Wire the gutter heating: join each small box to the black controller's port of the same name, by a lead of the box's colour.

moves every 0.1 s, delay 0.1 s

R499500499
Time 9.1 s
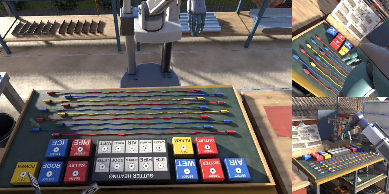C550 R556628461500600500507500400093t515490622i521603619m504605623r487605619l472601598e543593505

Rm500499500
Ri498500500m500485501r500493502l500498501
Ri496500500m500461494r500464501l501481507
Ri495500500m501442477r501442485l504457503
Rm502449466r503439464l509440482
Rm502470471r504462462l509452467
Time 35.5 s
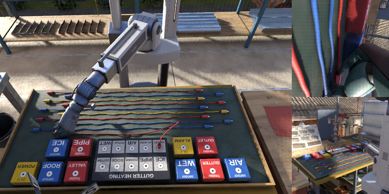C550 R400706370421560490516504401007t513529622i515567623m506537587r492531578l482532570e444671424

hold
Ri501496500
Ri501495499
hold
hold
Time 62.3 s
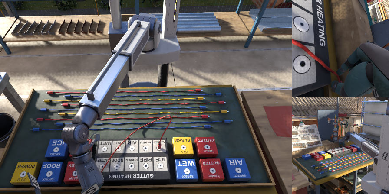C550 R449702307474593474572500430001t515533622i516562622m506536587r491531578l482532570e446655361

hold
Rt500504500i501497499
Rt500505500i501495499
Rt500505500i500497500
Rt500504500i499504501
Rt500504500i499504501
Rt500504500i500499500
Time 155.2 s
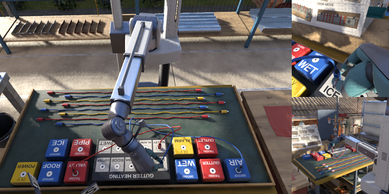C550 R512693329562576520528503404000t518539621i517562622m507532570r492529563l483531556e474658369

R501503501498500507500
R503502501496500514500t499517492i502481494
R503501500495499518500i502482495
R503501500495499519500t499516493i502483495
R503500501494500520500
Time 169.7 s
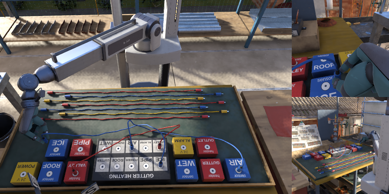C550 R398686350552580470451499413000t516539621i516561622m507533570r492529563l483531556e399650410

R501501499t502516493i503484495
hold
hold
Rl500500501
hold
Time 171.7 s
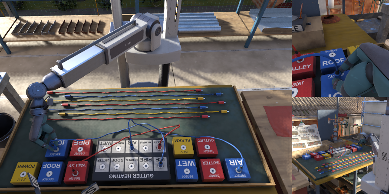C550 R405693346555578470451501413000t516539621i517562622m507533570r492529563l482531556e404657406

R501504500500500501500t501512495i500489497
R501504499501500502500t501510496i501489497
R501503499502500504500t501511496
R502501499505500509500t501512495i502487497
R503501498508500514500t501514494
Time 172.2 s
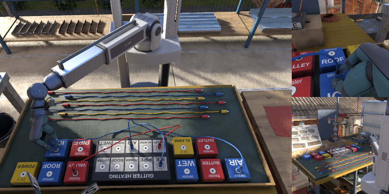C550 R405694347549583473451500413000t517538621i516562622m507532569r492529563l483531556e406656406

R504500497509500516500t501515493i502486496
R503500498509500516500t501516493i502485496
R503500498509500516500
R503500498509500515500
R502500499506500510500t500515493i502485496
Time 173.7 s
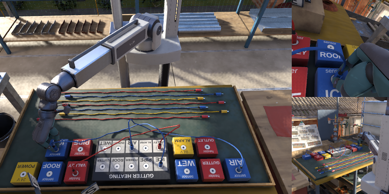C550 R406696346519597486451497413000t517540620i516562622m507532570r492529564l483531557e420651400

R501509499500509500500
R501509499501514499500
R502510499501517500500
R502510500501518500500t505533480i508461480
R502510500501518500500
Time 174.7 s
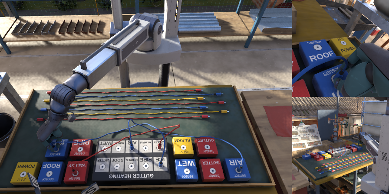C550 R407696346511597479420496440000t514541620i516562622m507532570r492529564l483531557e432651398

R500502500
R500500500
R500499500
R500499500
hold
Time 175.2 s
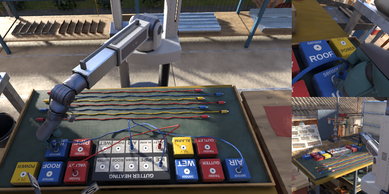C550 R407695346511597479420497440000t514540620i516562622m507532570r492529564l483531557e432650398

hold
Rt503518492i503479493r500500499
R500500500t499500500i501500500r500500499l500500499
Rt500499500i500501500r499500500l499500500
R499499501r499500500l500500501
R496490506t500500499i499500500r500500501l501500501
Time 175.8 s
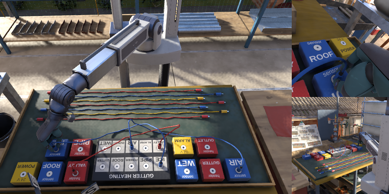C550 R407695346511597479420497440000t513538621i516564623m507532570r492529564l482531556e432650398

R491478513t500499499r501500500l501500500
R487467519t500496500i500503500
R485462523501499500500t501493501m500501507r500500503l500500505
R483460529504497502500t501493501i500502500m500501506r499499506
R481462533507494505500t501495502m499502511r499501509l500501510
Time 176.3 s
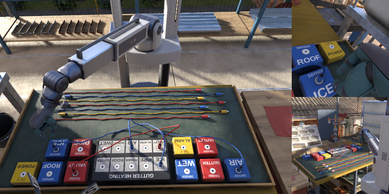C550 R400680356511597481421497439001t514534620i516567623m507533574r493529567l483531559e426635408

R483478533511490509500t501497501i500499500m499503506r499502507l500501506
R487496529515486513500i499499500m499503505r499502505
R487505525517485516500m500501503r499501503l500501502
R486507523516484517500t500499500m500501505r500501503l500501502
R485508520515484518500l500501502
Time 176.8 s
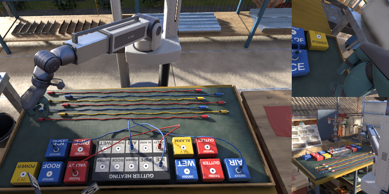C550 R390673374490599505437498422006t515530622i515566623m506536583r491531576l482532567e423630416

R483509518513484518500l500500504
R482510515512483519500l500500503
R483510512511483519500m500500501
R484511509509483519500
R485513507507482520500
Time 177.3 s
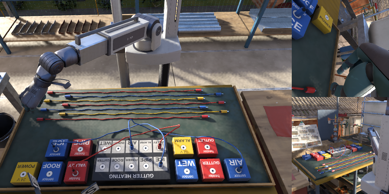C550 R379678383453587517466500406007t515529622i515566623m506536586r492531578l482532570e423639422

R488514506506482520500
R491517506505482519500
R496521508503484515500
R499525509502486511500
R501524508502491507500
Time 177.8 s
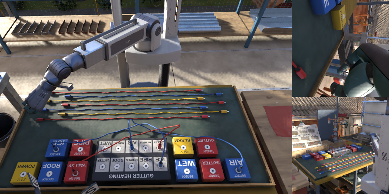C550 R373687387424565503498502400007t515529622i515566623m506536587r492532578l482532570e425655433

R501520505501496503500
R501511501
hold
R500500499500500500500
hold
R501502499
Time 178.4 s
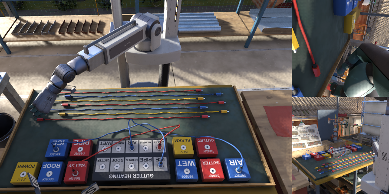C550 R373694389421561499504503400007t515529622i515566623m506536587r492532578l482532570e425660436

R501512499500501500500
R501523500
R501524500501501500500
R501520500
R501515499
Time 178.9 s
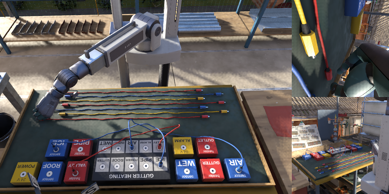C550 R374703389421561500503504400007t515529622i515566623m506536587r492532578l482532570e426667435

R501510499
R500506499
R500504499
R500503499
R501502499
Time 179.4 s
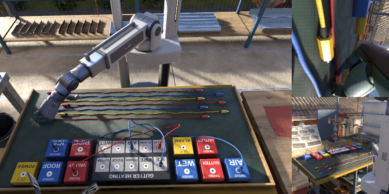C550 R374706389421561500503504400007t515529622i515566623m506536587r492532578l482532570e426670435

hold
R500502499500500500500
hold
Rt501500501
Ri500498500
R500503499t501504500i501495499
Rt501505500
Rt501506500i501496500
R500504500t501506500i500498500
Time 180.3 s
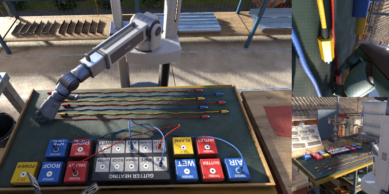C550 R374706389420560500503503400005t514531622i515566623m506536587r492532578l482532570e426671435

Rt501506500
Rt501506499i501495499
R500504499t502506499
Rt502506499i501496499
Ri500498500
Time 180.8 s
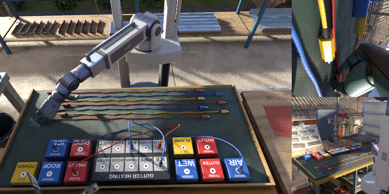C550 R374707389420560500503503400000t514537622i515566623m506536587r492532578l482532570e426671436

Rt502507497i501495499m500500499r500500499
Rt504520490i503480495m500498496r500499496l501500498
Rt506531482i506467488l501499496
Rt506531481i507464485m500498496r500499496
Rt505529483i507464485m500498496r500499496l501499496
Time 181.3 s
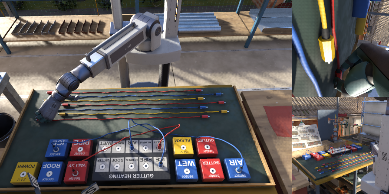C550 R374707389420560499503503400000t515542620i515565623m506536585r492531575l483531567e426671435

Rm500498496r500499496l501500496
R500503500t504527484i506466486m500498496r500499496l501500496
R500502500m500498496r500499496l501500496
R500501500m501499496r500499496l501500496
R500500500i507465485m501499496r500499496
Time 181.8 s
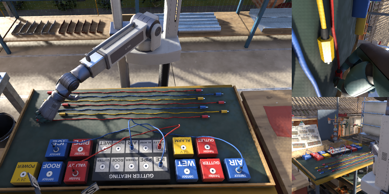C550 R374706388420561500503503400000t515542620i515564622m506535581r492529570l483531561e426671435

R500498500m500499496r500499496l500500497
R500496500m500499496r500500496
R501494500t503522488i505473490m500499496r500500496l500500498
R501492499t501514494i503482495m500499496r500500496l500500498
R502489499t500511495i502486496m500499496l500500499
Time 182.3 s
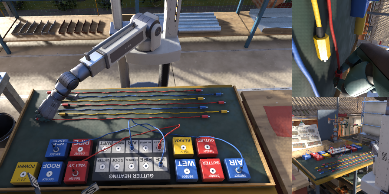C550 R374704389421561500503504400000t515541621i516563622m507534576r492528565l483531556e426668436

R503487499t501511495m500499496
R502491499t501512495m500499496l501500501
hold
hold
hold
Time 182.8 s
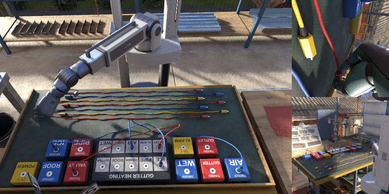C550 R375700389421561500503504400000t514540621i516563622m507533571r492528563l483531555e427665436

hold
R505487498500500499500
R511473497500500498500
R515461493500500495500
R516454488500499491500
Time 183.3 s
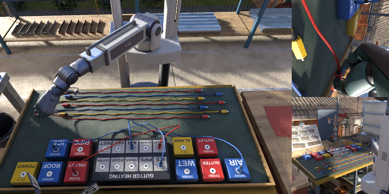C550 R378692388422563500503504400000t514539621i516563622m507533571r492528563l483531555e429655435

R521450481501498487500
R527449476501497482500t503517492i503483495l500500502
R535457471501497477500t503521490i504479493
R541468467501497474500t503524488i504476491
R546481466502496472500t504526486i504472489
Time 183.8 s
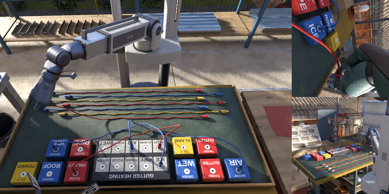C550 R394668376446584499508504400000t514540621i518563622m507533571r492528563l483531556e428627422

R550491467502496471500t505529484i503469487
R552497469503496471500t508530483i503467486
R553500470503496470500
R554502471504496470500i506468486m500500499
R555504472505496471500
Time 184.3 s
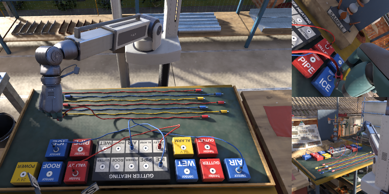C550 R424664360497600502517503401000t512540621i516562622m507533570r492528563l483531556e429620404

R555508473505496471500
R553513475505496471500t509532481
R551522476506497471500
R547529479506497473500
R532536485504498481500
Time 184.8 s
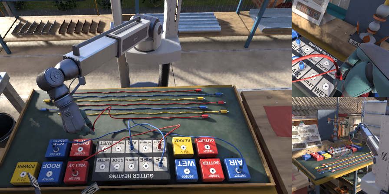C550 R455670348546587515526502403000t514540621i516561622m507533570r492528563l483531556e432635387

R515540492502499490500
R506534497
R502524499500500498500
R501513499t505529484i505472489l501500500
Rt504521490i503481494m500499499
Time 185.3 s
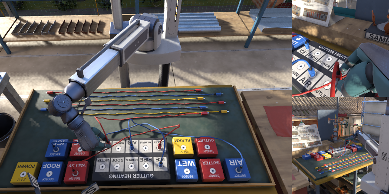C550 R462686345558579518528501404000t515540621i516561622m507533570r492528563l483531556e432650384

Rt503514494i502489497
hold
hold
Rt502513495
hold
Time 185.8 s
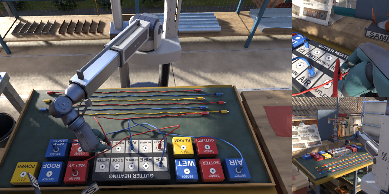C550 R462687345558579518528501404000t515540621i516563622m507532569r492528563l483531556e432651384

hold
R501501500
R507503503499500501500
R513506507498500502500
R514509507497500502500
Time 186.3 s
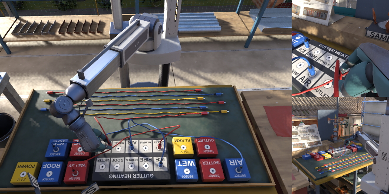C550 R464688346557580517528501404000t515540622i516563622m507532569r492528563l483531556e436652387

R511510505497500501500
R506509503
R501507501
R500505500
R500503499
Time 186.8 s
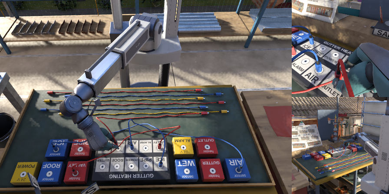C550 R468692348556581515528498404000t515540622i516563622m507532569r492528563l483531556e438655389

R503502498
R505501497
R506500496
R507500496
R507500496
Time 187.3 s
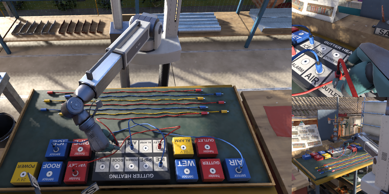C550 R470693347556581515528498404000t515540622i516563622m507532569r492528563l483531556e441656388

R506500496
R506500496
R506499497
R502495499
R497492501
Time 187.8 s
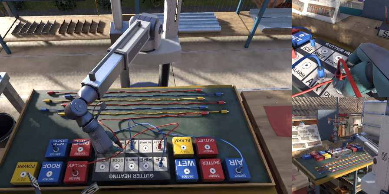C550 R473693345556581515528498404000t515540622i516563622m507532569r492528563l483531556e443655387

R491492500
R486494499
R483494499
R483494499
R484494498t502516493i502487497m500501500r499501499l500500501
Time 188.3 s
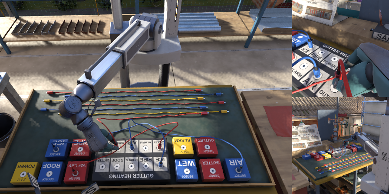C550 R467689345556581515528498404000t515540622i516563622m507532569r492528563l483531556e437652386

R485495498
R491497499
R497499500
hold
hold
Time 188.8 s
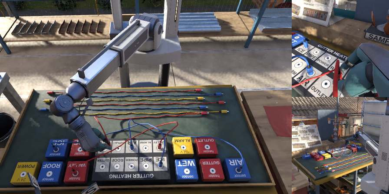C550 R462687345556581515528498404000t515540621i517564623m507533570r492529563l483531556e433651386

hold
R502500499 B500498500
R505500499 B500496500
R506500500 B500494500
R509500500 B499491500
R511500500 B499489500
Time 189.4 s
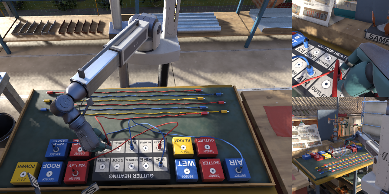C550 R462687345556581515528498404000t515540621i517564623m507533570r492529563l483531556e433650386

R511500500 B500487500
R513500499 B500486500
R514501499 B499485500
R515500500 B499485500
R514500500 B500486499
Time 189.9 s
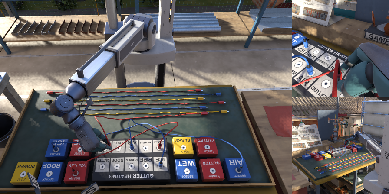C550 R462687345556581515528498404000t515540621i517564623m507533570r492529563l483531556e432651386

R513500499 B500487499
R512500499 B499488500
R510500500 B499490500
R507500500 B500492500
R505500500 B500495500
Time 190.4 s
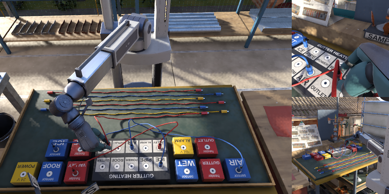C550 R461687345556581515528498404000t515540621i517564623m507533570r492529563l483531556e430651387

R503500499
hold
hold
R500500500
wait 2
R501500497500494500500
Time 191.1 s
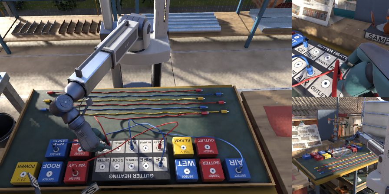C550 R461687345556581515528498404000t515540621i517564623m507533570r492529563l483531556e431651387

R502500495500488500500
R503500494500486500500
R503500495500485500500
R503500495500485500500
R503500494500486500500t502517493i501484496
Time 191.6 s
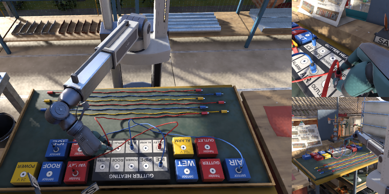C550 R463687343551582527549498413000t515540621i517564623m507533570r492529563l483531556e428650375

R503500494500486500500
R503500495501485500500
R503500495501485500500t503519493i503484496
R503500495500487500500
R502500497500492500500
